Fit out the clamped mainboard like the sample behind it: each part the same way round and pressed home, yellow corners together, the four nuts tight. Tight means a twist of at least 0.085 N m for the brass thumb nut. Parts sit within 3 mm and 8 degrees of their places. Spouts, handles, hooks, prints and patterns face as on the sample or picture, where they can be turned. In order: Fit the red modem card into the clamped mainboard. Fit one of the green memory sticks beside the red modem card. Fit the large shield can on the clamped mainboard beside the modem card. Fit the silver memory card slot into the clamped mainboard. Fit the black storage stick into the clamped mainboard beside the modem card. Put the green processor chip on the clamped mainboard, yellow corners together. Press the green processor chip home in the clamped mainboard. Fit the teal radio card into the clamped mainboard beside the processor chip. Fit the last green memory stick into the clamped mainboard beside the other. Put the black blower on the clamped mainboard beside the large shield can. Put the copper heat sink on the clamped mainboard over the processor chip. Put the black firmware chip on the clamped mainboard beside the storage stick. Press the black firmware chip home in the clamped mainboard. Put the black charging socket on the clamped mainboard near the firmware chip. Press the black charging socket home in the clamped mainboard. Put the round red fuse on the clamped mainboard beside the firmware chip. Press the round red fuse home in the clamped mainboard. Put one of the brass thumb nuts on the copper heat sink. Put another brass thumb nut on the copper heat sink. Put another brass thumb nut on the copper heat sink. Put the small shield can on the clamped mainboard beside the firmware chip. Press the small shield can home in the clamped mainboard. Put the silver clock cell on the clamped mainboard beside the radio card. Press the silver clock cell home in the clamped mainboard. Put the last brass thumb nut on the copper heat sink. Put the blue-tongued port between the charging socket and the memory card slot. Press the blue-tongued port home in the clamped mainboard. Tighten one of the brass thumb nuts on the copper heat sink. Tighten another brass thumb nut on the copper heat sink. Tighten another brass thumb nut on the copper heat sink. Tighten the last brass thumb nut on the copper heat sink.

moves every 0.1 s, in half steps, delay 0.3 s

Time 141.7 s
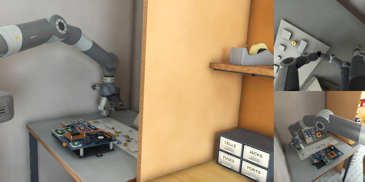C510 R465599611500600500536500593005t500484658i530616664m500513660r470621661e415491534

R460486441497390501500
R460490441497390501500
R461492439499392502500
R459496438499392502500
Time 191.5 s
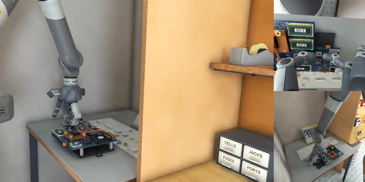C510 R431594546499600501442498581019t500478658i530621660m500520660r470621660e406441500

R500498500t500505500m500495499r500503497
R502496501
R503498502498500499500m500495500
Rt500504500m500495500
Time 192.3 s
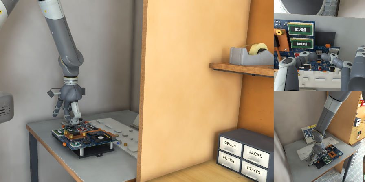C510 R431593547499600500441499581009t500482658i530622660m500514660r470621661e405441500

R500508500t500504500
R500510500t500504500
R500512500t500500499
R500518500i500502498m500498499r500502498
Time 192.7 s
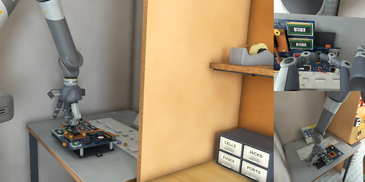C510 R431595547499600500442499581000t500486658i530621660m500509660r470621661e406441501

R500522500i500501499
R500526500r500501499
R501528498498498499500
hold
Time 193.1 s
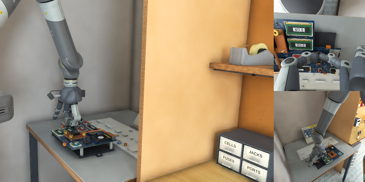C510 R431596547500600501442499581000t500487657i530620661m500508659r470621661e406442502

hold
R501512498r500504497
R501500498t500499503i500504496m500501503r500505496
R501494498t500494503i500505496m500507503
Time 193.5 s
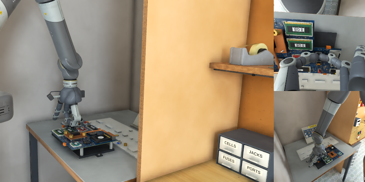C510 R431596547501600501441500581000t500486655i530619662m500508657r470619662e406443503

R503490499t500492502m500512502r500504497
R504480500500502500500t500492501m500511501
R513472501i500505496
R541474503500504500500
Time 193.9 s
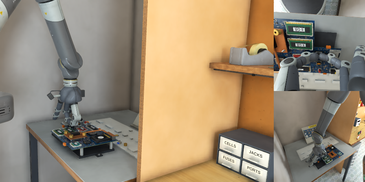C510 R431596547500600500441500581004t500484657i530619662m500511660r470622659e405442502

R572482506500506500500
R598494507500510500500
R613504506500512500500
R615516506500512500500
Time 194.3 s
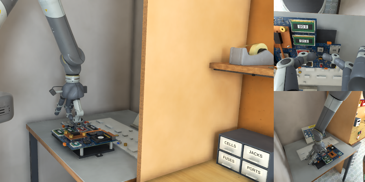C510 R435591547500600500443500582018t500478658i530624658m500520660r470624657e406440499

R614524507500512500500
R607532508500510500500
R596536507501510498500e552552519
R571534505501508498500e539544518
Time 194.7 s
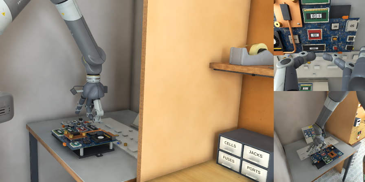C510 R458591549500600500449500586019t500478658i530625657m500520660r470624657e417446501

R546528503e527532510
R522514500e514516504
R506504499e502502501
hold
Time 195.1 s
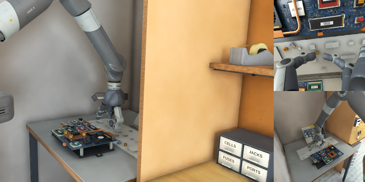C510 R479599550499600499456500590019t500478658i530625657m500520660r470624657e429457505

hold
R499512502
R497524501
R497528501
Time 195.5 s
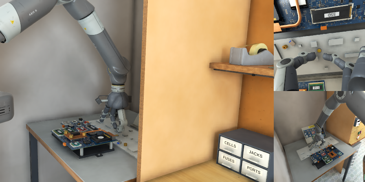C510 R482600550500600500456500590019t500478658i530625657m500520660r470624657e431459505

R500524500
R500518500
R500512500
R500504500502502501500
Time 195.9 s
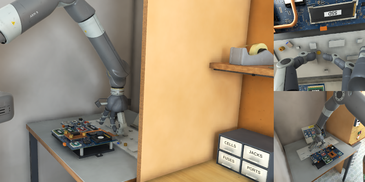C510 R481605550500600500456500590019t500478658i530625657m500520660r470624657e432462507

R500500500
hold
hold
Rt500506500m500496500
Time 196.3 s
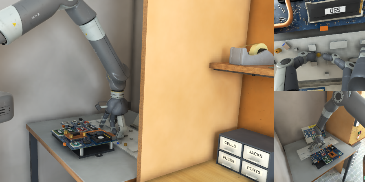C510 R481607550500600500456500590019t500478658i530625657m500520660r470624657e433463507

Rm500495500
Rt500506500m500495500
Rt500504500m500495500
Rt500500499i500498501m500498499r500499501
Ri500496503r500497503
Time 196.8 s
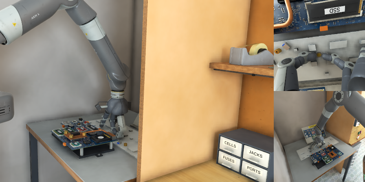C510 R481607550500600500457499590013t500481658i530625657m500517660r470624657e433463507

Ri500495504r500495504
Rr500495504
hold
Ri500498502r500498501
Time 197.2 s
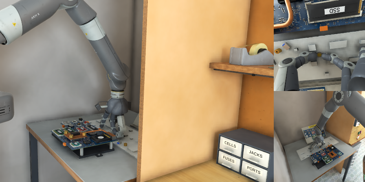C510 R481607550500600500457499590012t500481658i530622659m500517660r470622659e433463507

hold
R501498498
R501484498500506500500
R498464496498516499500
R489442481498544499500
R480430461500572500500
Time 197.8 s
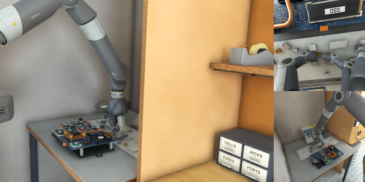C510 R482607550500600501457499590013t500481658i530619662m500517660r470618662e433463507

R470438435500594500500
R462454418500604500500
R458472413500608500500
R458484411499608502500e447464490
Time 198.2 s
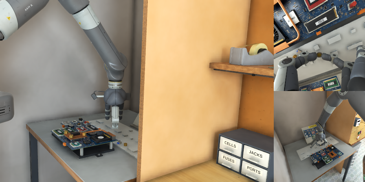C510 R479594544501600501497499600013t500481658i530618662m500517660r470618662e426454504

R459494409499610502500
R456500410499608502500
R456506407499604502500
R459510409499598502500
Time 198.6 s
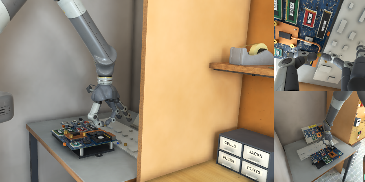C510 R470588524501600501572499570013t500481658i530618662m500517660r470618662e414443499

R466514428499576502500
R476512449497548501500
R487508472497522501500
hold
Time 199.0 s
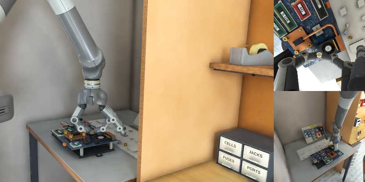C510 R460590505500600501600500500013t500481658i530618662m500517660r470618662e407438496

R500500500500500500500
hold
hold
R499510502
R499518502
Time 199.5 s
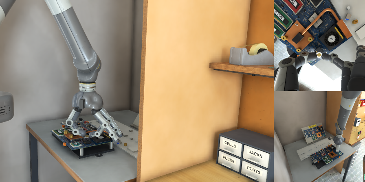C510 R458591500500600500599500484013t500481658i530618662m500517660r470618662e406438495

R499522502500498500500
R500518500
R500512500
R500508500
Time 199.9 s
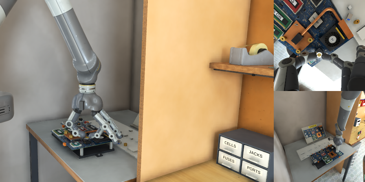C510 R458593500500600500599500484013t500481658i530618662m500517660r470618662e408439496

hold
Rr500500501
hold
hold
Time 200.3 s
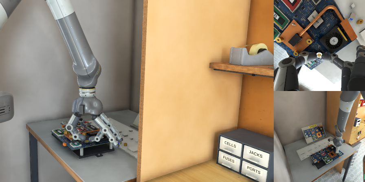C510 R458596500500600500599500485013t500481658i530618662m500517660r470618662e410440498

Rr500499500
R500504500m500499500r500501499
Rt500498500m500502500r500501499
Rt500497500m500503500r500501499
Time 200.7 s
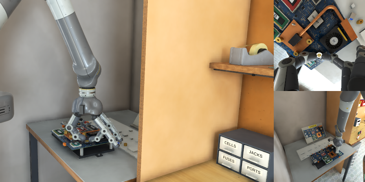C510 R458596500500600500599500485013t500481658i530618662m500517660r470617663e410440497

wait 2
Rt500498501m500502501
R500500500t500498501m500502501
R500496500
R500494500t500498501m500502501
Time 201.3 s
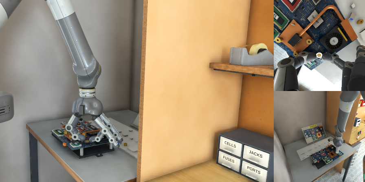C510 R458597500500600500599500485016t500479657i530618662m500518659r470618662e410440498

R500490500500504500500t500500501i500502498r500502498
R500490500499512502500i500504497r500504497
R500492500499512502500t500501500i500505496m500499500r500505496
R500496500500506500500i500504496r500504497
Ri500502498r500502498
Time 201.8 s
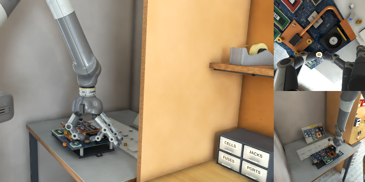C510 R458595500500600500598500482019t500477658i530619662m500520660r470619661e409440497

Ri500502498
Ri500503497r500501499
R500500500500504500500t500505500i500504496m500495500
R501498498500512500500
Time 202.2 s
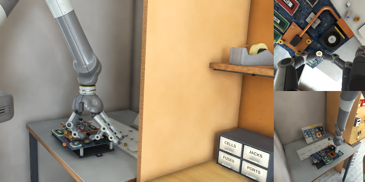C510 R458594500500600500598500478018t500478658i530621660m500519660r470624658e408440498

R501498498500516500500t500505500i500504496m500495500
R500500500500512500500t500504500m500495500
R500502500500506500500t500504500m500495500
R500504500t500504500m500495500
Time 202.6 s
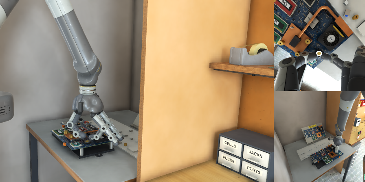C510 R458594500500600500596500472011t500482658i530621661m500515660r470625657e408440498

R500506500500502500500t500504500m500495500
R500508500t500504499m500496500
R500508500t500505499
R500510500t500501499i500504496m500498499r500499501
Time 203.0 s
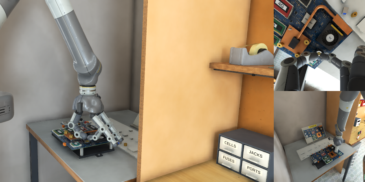C510 R458595500500600500595500468001t500486658i530620661m500510660r470625657e408440498

R500512500i500503497r500497503
R500518500i500502498r500496504
R500524500i500502498r500495504
R500526500r500497502
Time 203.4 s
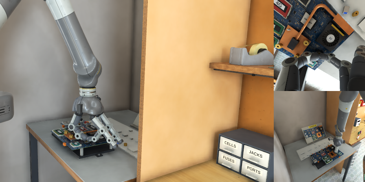C510 R458596500500600500595500467000t500488658i530620661m500508660r470624657e409441499

R500528500
Rr500499501
hold
hold
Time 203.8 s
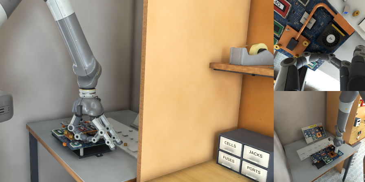C510 R458597500500600500595500467000t500487655i530617663m500508657r470619662e410441499

R500512500i500503497m500499503
R500500500t500498503m500503503r500502498
R500494500t500495502m500507502r500505495
R500490500t500494502i500505496m500509502r500506495
R503480499500502500500t500495501r500505496
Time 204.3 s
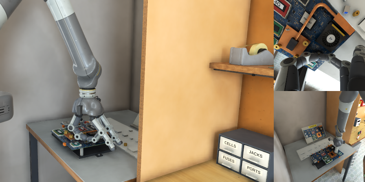C510 R458597500500600500595500467000t500487656i530617664m500508658r470618662e410441499

R506472502500508500500
R520464513500520500500i500505496
R540462526498534499500i500505496e473508523
R567474541500548500500i500505496e490530548
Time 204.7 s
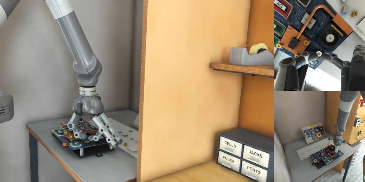C510 R458594500500600500594500467010t500482658i530617664m500516660r470625657e408440498

R583490552500560500500i500504496e512552563
R591510554500566500500i500503497
R589526553500568500500
R581538548500562500500
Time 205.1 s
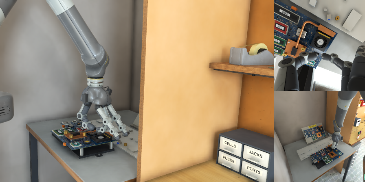C510 R467587505500600500583500445013t500481658i530621660m500517660r470625657e403442503

R568546542501552498500
R548544529501538498500
R528534516501524498500
R513518506
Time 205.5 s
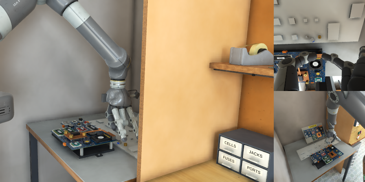C510 R486591517499600499547500411013t500481658i530624657m500517660r470625657e411459518

R504506500501502498500
hold
R498500499501500498500
hold
